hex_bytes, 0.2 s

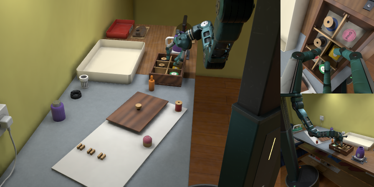R 174 727 1495, -39 92 7, 90 40 -19, 41, tips 0 -28 153, 25 15 152, -25 15 153. Base. Camera 1616, 0 53 85, 100 1 0

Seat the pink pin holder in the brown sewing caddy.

800800800800800800B7E800800800800800800800800800800800800
